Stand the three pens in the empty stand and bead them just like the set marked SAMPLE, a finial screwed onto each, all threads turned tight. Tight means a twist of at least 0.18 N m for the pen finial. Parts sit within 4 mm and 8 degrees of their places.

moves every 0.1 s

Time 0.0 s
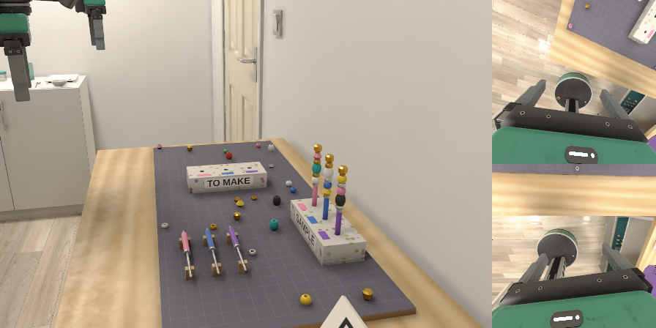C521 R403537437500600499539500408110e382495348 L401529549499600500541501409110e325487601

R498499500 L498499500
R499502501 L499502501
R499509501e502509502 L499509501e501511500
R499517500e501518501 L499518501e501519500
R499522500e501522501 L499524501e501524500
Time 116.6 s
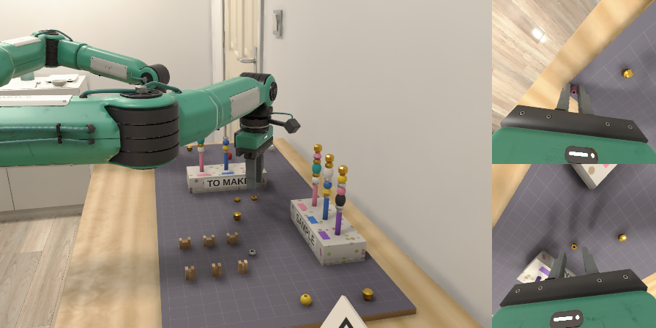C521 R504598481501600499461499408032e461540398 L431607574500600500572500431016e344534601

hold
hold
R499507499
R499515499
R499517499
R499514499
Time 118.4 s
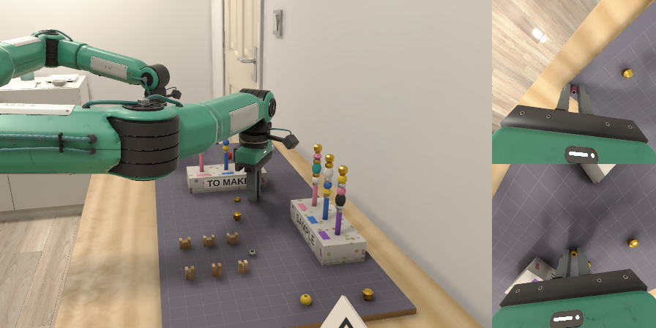C521 R504606481501600499461499408014e461544399 L431607574500600499572500431016e344534601

R488470505500501500500
R481462508500503500500
R477458511500503500500
R474459513500504501500
R473461515501504501500
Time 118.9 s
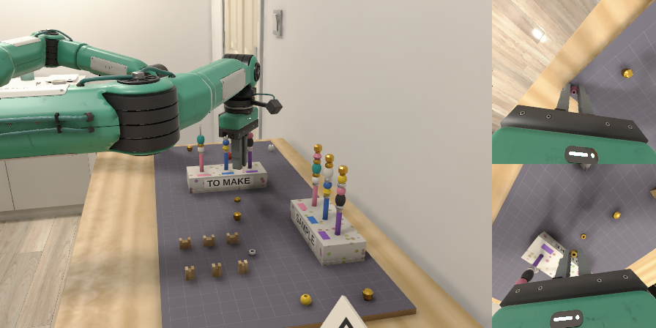C521 R494587487501600499457499410014e461534400 L431607574500600499572500431016e344534601

R472463516500503500500
R470463517500504500500
R470464517500504500500
R471465516500504500500
R471467516500503501500
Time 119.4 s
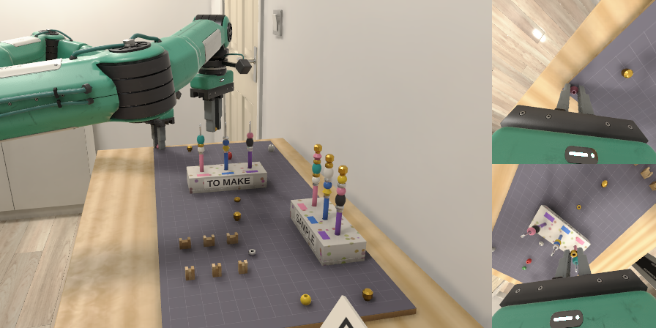C521 R479567496501600499450499413014e458524406 L431607574500600499572500431016e344534601

R478474512500502500500
R485482508501502500500
R492491503
hold
hold
hold
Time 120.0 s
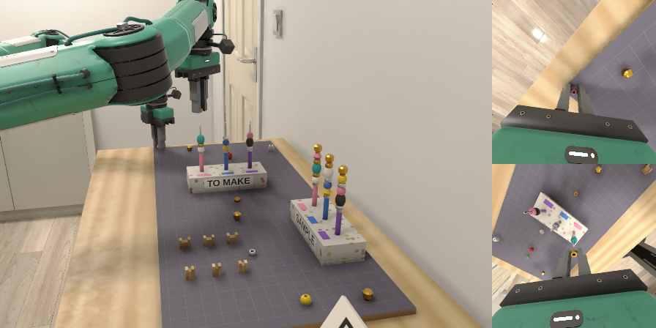C521 R472560500500600500448500415014e457520410 L431607574500600500572500431016e344534601

hold
R500504499
R500510499
R499515498
R499517498
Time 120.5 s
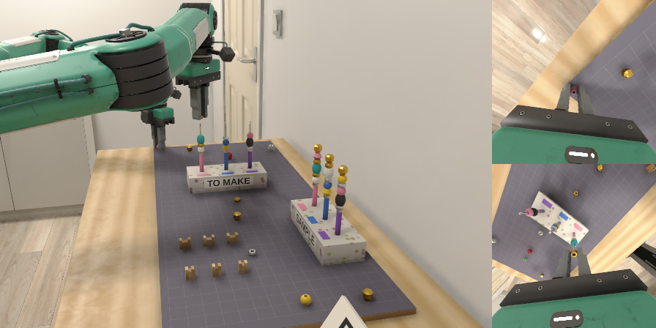C521 R472565500500600499448500415014e457522409 L431607574500600499572500431016e344534601

R499519499
R499518499
R499515499
R499510499
R499505499
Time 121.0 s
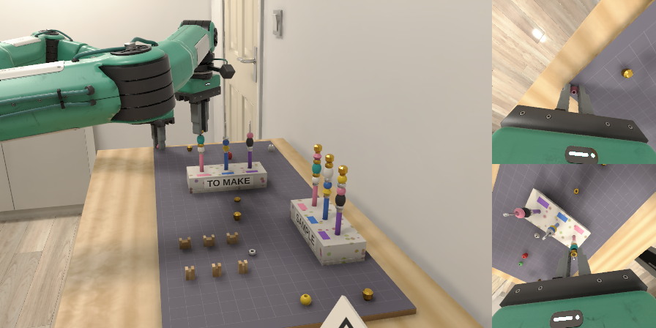C521 R472573500500600500448500415014e458527409 L431607574500600499572500431016e344534601

R499503498
hold
hold
R499499499
hold
R499499499500500500518 L499498499
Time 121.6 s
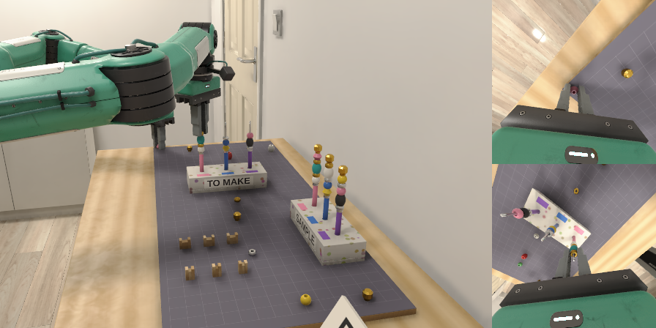C521 R472574500500600500448500415015e458527409 L431607574500600499572500431016e344534601

L500491498
L501482495
L507473484501498500500
R500498498 L514469473501497501500e525486497
R506494494500500499500 L519470463500496501500
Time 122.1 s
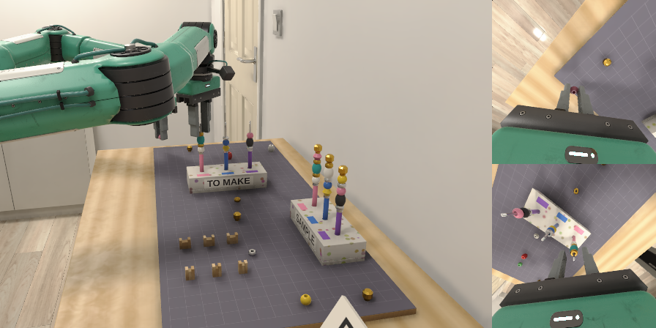C521 R473573500500600499448500415032e458527409 L436596566499600500575501433016e349531601

R513490488499500499500 L521474460500495500500
R518491475499500498500 L522476458500495500500
R521497463498500497500 L521476458500495500500
R521506454498500496500 L522476458500495500500e539483487
R519513451497500495500 L522476458500495500500e540482484
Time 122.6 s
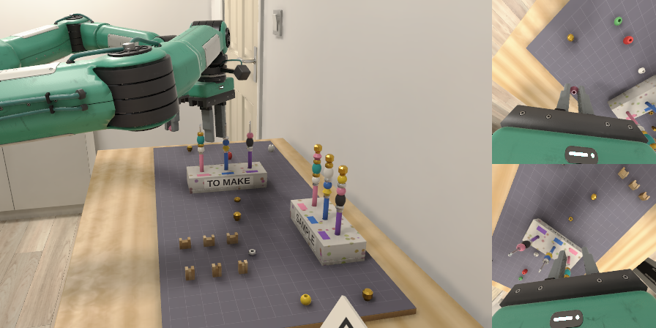C521 R482572486505600497448500415032e461525396 L447585546499600500580501440016e369523595

R516517450497500495500 L521477459500496500500e538485483
R515518451497500496500 L521477459500496499500e538485480
R515518451497500496500 L521477459499495499500e537484478
R515519450497500496500 L522476458499495500500e538485475
R515519450498500496500 L522477458500495500500e537485473
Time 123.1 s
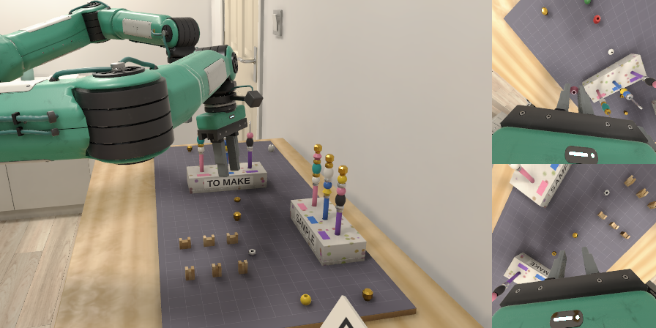C521 R491582459513599491448499415032e463529373 L459573524499600500585501447016e388514585

R515519450498500496500 L522477458500495500500e536484470
R516518450497500496500 L522476458500495500500
R515518450497500496500 L520477460500496499500
R515518451497500496500 L516482468500497499500
R514517453497500496500e491505467 L510488479500498500500
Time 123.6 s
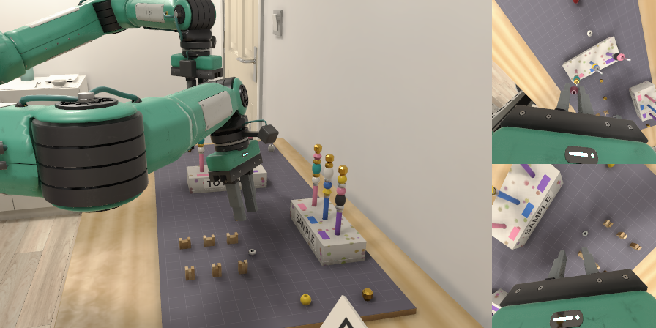C521 R500594430521597486448499414032e459533352 L471561502499600500589501455016e405506569

R511513464498500496500e492501475 L504494490
R507509475e495503485
R503504488499500499500
L499499501
hold
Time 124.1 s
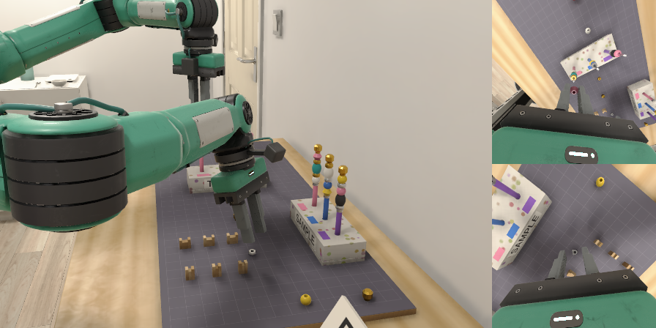C521 R503597421524596485448499414032e457534343 L472560501499600500589501455016e406505567

hold
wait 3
R499499501 L498500501
hold
hold
hold
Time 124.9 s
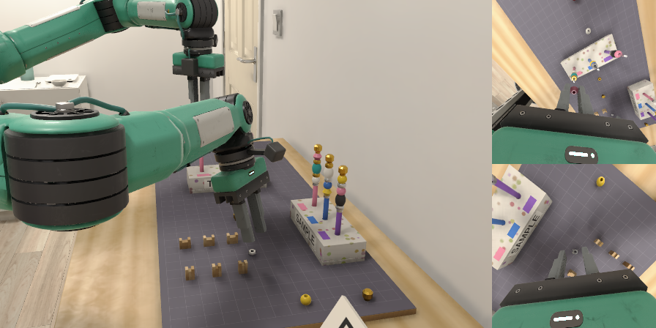C521 R503597421524596485448499414032e457534343 L472560501499600500589501455016e406505567

R499507500 L499505500
R499514500 L500512500500499499500
R499517500 L500518500
R499514500 L499519500
R499509499 L499517500
